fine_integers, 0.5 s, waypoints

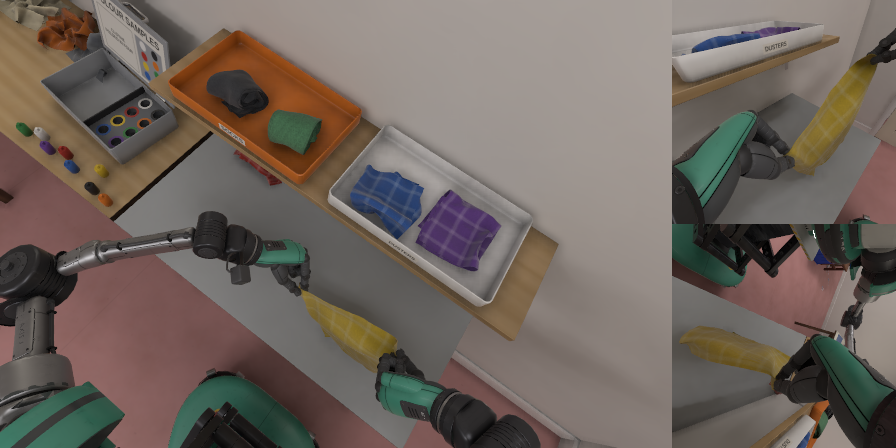R 452 -120 341, 64 35 -68, -71 60 -36, 0, tips 15 40 125, 17 51 125, 6 45 63, -10 43 56, -22 42 51. L 468 94 247, -20 -53 -83, -90 43 -6, 0, tips 15 -39 125, 17 -52 126, 6 -45 63, -10 -43 56, -22 -42 51. Base. Camera 322 3 978, 38 15 -91, 58 -81 11
45237,-11976,34133,-11303,20236,-96,0,1507,4030,12490,1672,5056,12537,619,4466,6305,-1008,4255,5600,-2191,4194,5096,46788,9443,24683,13774,-22321,4924,0,1478,-3894,12530,1679,-5210,12584,638,-4494,6257,-997,-4279,5601,-2177,-4151,5113,0,0,0

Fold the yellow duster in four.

45545,-12328,30887,-9610,20627,-859,0,1897,7163,11029,2304,2098,10984,620,4440,6314,-1062,4204,5656,-2155,4193,5097,45881,11333,28486,15125,-24068,4041,46,1843,-7014,11056,2237,-2205,11004,639,-4468,6318,-1009,-4305,5580,-2117,-4076,5133,0,-3,-1
